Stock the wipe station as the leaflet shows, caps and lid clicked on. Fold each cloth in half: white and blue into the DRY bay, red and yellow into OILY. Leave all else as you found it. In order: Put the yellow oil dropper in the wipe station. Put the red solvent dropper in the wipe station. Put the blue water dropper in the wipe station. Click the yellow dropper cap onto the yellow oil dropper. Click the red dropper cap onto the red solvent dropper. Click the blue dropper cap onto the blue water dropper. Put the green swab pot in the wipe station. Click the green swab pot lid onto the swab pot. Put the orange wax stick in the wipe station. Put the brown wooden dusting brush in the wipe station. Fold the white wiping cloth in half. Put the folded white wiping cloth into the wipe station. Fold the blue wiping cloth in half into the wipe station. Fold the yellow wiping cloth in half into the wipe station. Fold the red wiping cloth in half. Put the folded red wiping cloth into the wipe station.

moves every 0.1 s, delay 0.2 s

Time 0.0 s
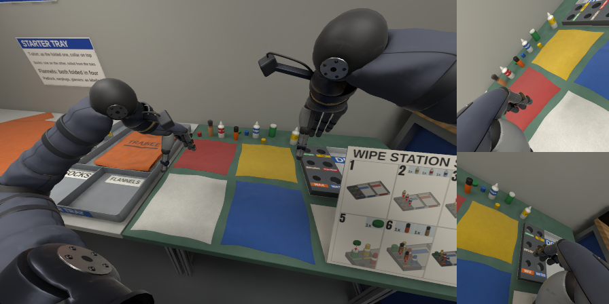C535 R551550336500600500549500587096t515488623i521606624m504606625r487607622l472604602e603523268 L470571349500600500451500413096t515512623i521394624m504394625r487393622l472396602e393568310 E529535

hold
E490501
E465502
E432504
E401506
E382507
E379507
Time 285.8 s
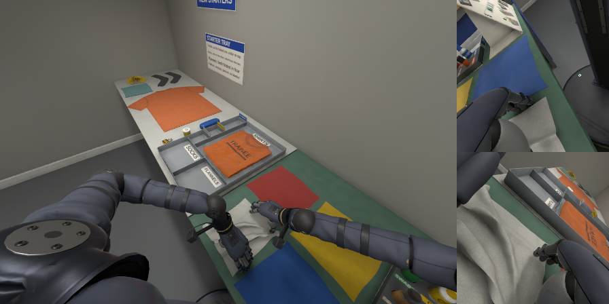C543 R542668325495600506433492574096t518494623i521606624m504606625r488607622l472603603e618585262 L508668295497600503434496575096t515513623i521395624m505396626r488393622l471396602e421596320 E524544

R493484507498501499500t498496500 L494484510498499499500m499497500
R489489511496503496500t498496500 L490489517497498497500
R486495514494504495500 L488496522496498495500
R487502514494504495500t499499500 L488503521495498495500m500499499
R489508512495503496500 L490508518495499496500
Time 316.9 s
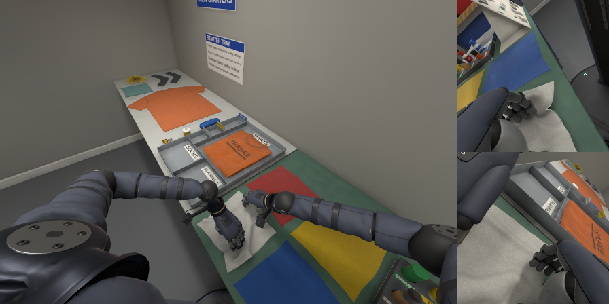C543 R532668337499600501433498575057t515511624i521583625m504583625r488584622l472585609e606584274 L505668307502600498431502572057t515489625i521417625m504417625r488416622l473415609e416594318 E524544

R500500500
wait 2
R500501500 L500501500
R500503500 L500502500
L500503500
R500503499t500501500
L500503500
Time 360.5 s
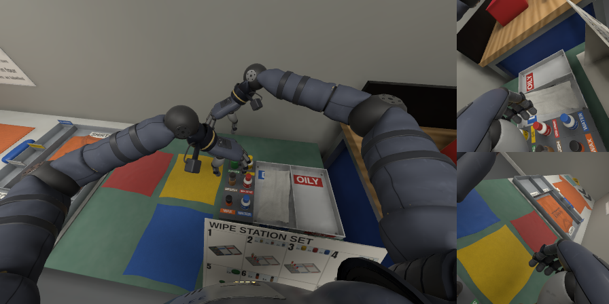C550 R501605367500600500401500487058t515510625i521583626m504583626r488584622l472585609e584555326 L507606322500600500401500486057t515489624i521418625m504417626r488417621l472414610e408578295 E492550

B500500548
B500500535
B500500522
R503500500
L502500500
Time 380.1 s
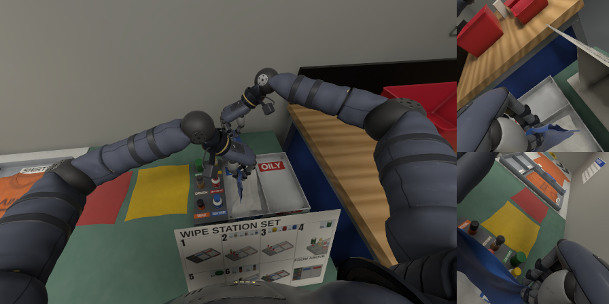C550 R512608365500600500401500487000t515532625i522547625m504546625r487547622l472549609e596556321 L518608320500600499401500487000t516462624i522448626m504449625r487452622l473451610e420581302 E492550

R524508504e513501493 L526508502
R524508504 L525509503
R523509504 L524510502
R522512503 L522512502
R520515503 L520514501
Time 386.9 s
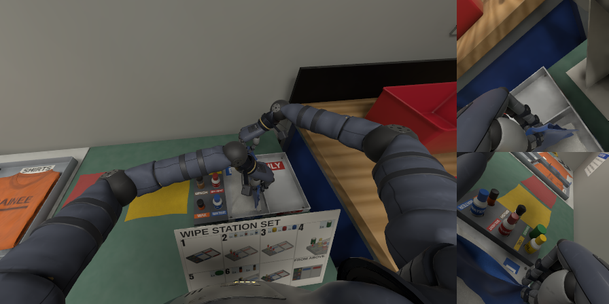C550 R528635369498600500401498487000t515532625i522547625m504546625r487547622l472549609e600568316 L536637324496600499401496487000t516462624i522448626m504449625r487452622l473451610e438592301 E492550

R509497501 L510500501500500498500
R508498501500500499500 L508500500
R506498501 L506500500
L504500500
hold
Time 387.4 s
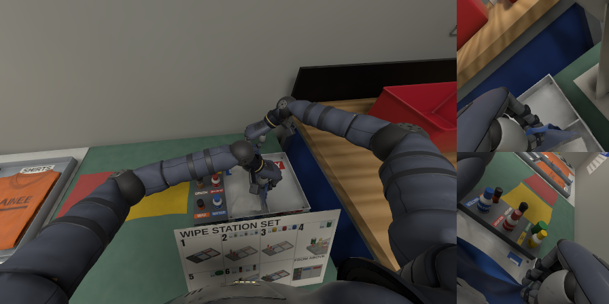C550 R533633370500600500401500487000t515532625i522547625m504546625r487547622l472549609e603567316 L542636325499600500401499487000t516462624i522448626m504449625r487452622l473451610e442593302 E492550

hold
hold
hold
hold
hold
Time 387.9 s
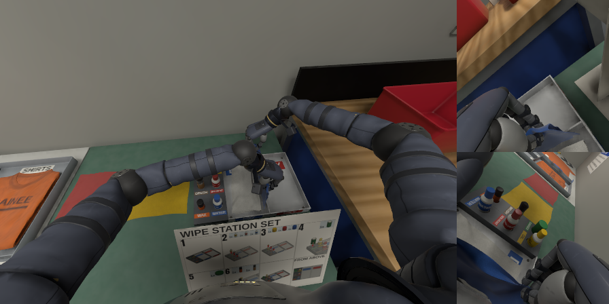C550 R534633370500600500401500487000t515532625i522547625m504546625r487547622l472549609e603567315 L543636325499600500401499487000t516462624i522448626m504449625r487452622l473451610e443593302 E492550

R500500500
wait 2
R500502500 L500502499
R500505500 L500505499
R499507500 L499509500
R497509500 L498511500e497502498
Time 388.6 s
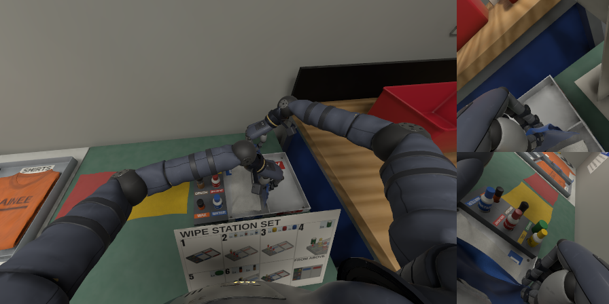C550 R534634370500600500401500487000t515532625i522547625m504546625r487547622l472549609e603568315 L543637325499600500401499487000t516462624i522448626m504449625r487452622l473451610e443593301 E492550

R495511500 L496512499
R493513499500500501500 L494512498500500501500
R491513499500500502500 L492512498500500503500
R490512499500500502500 L491511498500500503500
R489512498500500502500 L490510498499500503500
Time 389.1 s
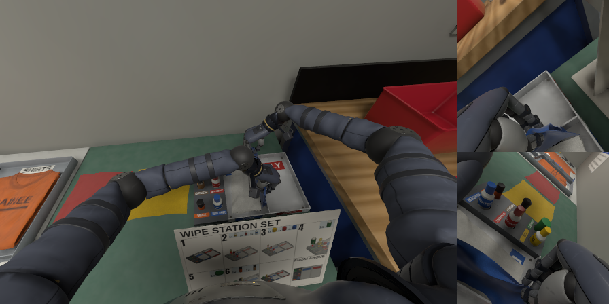C550 R531640370499600499401499487000t515532625i522547625m504546625r487547622l472549609e600572316 L541643325498600500401498487000t516462624i522448626m504449625r487452622l473451610e442595300 E492550

R488512498500500502500 L490510498499500503500
R488512499500500502500 L490510499500500503500
R489511499500500502500 L489510498500500503500
R489511498500500503500 L489510498499500504500
R489512498500500503500 L489510498499500504500
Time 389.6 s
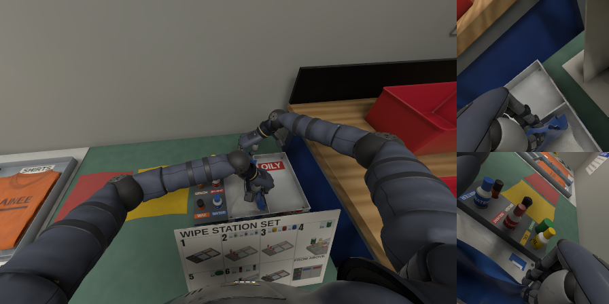C550 R525647369495600499401495487000t515532625i522547625m504546625r487547622l472549609e596577316 L535649324492600499401492487000t516462624i522448626m504449625r487452622l473451610e439596299 E492550

R489511499500500502500 L488510498500499504500
R488511499500500502500 L488510498500500504500
R488511499500500503500e491506501 L488510498499500503500
R488511498500500503500 L487510498499500504500
R489511498500500502500 L487510497500500504500
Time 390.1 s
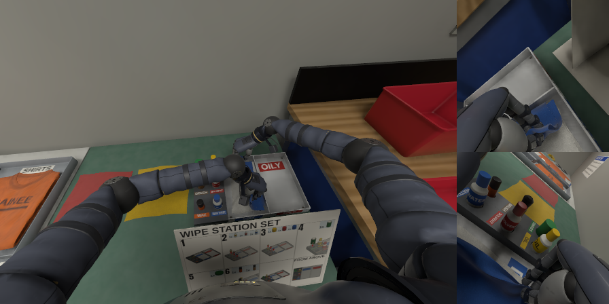C550 R518653368490600499401490487000t515532624i522547625m504546625r487547622l472549609e591581317 L528654324485599498402485487000t516462624i522448626m504449625r487452622l473451610e436597298 E492550

R490510499500500502500 L488509498500500504500
R490509499500500502500 L489508498499500503500
R491508499 L489507498499500502500
R492507499 L491506498500500502500
R493506499 L492505499500500502500
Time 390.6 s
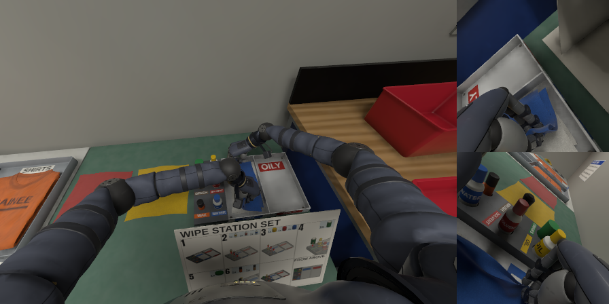C550 R512659367486599498402486487000t515532624i522547625m504546625r487547622l472549609e586586317 L521659322479598497403479487000t516462624i522448626m504449625r487452622l473451610e433597297 E492550

R494505499 L494504499
R495503500 L495503499500500501500
R497502500 L497502499
hold
hold
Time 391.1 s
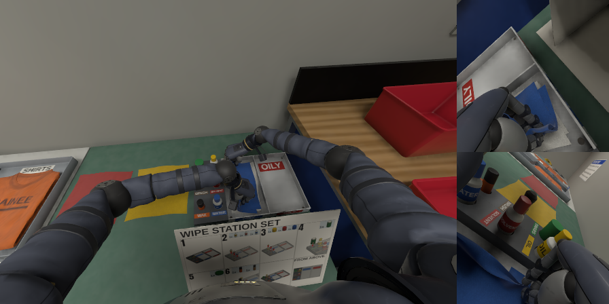C550 R509662367486599498402486487000t515532624i522547625m504546625r487547622l472549609e583587317 L517662322476597497404476487000t516462624i522448626m504449625r487452622l473451610e432598296 E492550

hold
Rt501512496i499496498m501500499r500502500l500502500 Lt500492497i498507497m500501499r500498500l499498500
Rt501506498i500508501m500508500r499510501l499508501 Lt500499499i499497500m500495500r500493500l498491501
Rt500499500i500513501m500515501r500513500l499514501 Lt499506500i499491499m500489500r500488500l498483501
Rt500497500i499514501l500514500 Lt500508501i500488500m500489500r500484501l500488500
Ri499511500m500511501r501507499 Lm500491500r500490500
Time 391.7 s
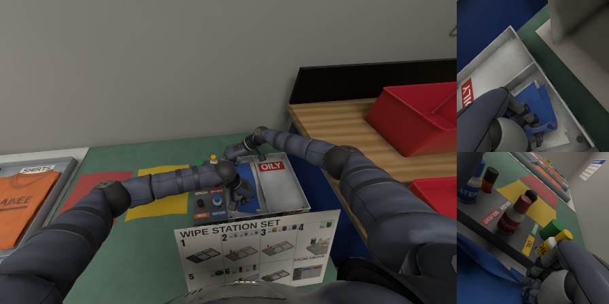C550 R509662367486599498402486487003t515535623i522553625m504553625r487555623l471556610e583587317 L517662322476597497404476488002t515462623i521445626m504445625r487446622l471443610e432598296 E492550

Rm500505500r500505499l501505499 Lt500504501i500495500m500496501l501497499
Ri500502500 Ll501498499
Li500501499
Li500501500m500501500
hold
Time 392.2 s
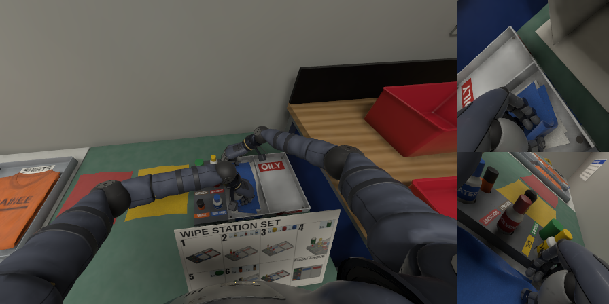C550 R509662367486599498402486487018t515531624i521564626m504563625r487563621l472566609e583587317 L517662322476597497404476487018t515470625i521437625m504437626r487436622l473435609e432598296 E492550

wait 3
R500497500 L499497500
R500494500 L499493500
R500490500 L499490500
R500487499 L498487499
R500483499 L498483499500500499500
R499481500500500499500 L499481499500500498500e493491504
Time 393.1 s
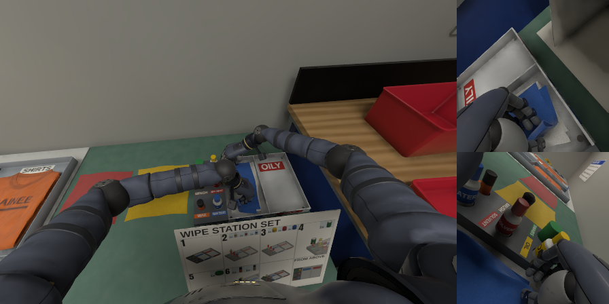C550 R509659367486599498402486487018t515531624i521564626m504563625r487563621l472566609e585585317 L517659322476597497404476487018t515470625i521437625m504437626r487436622l473435609e430596297 E492550

R500479500e506484506 L499479500500500498500
R500478500500500498500e506484505 L499478500500500497500
R500478500e506486503 L499478500500500497500
R500479499500500499500 L499479500500500497500
R500481500500500499500 L500481500
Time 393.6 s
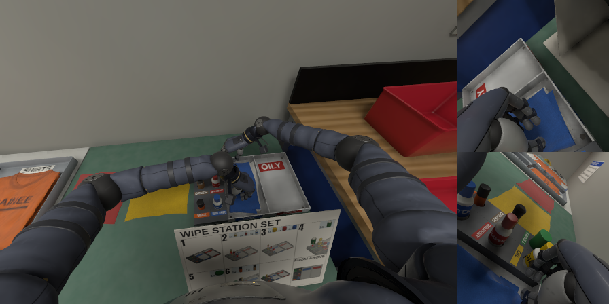C550 R509647367488599499402488487018t515531624i521564626m504563625r487563621l472566609e589578319 L516648322480598497403480487018t515470625i521437625m504437626r487436622l473435609e426592299 E492550

R499483500500500498500 L500483499500500498500
R499485500 L500485500501500498500
R500487499 L499487500501500498500
R500489500 L500490500
R500492500500500499500 L500492500500500499500
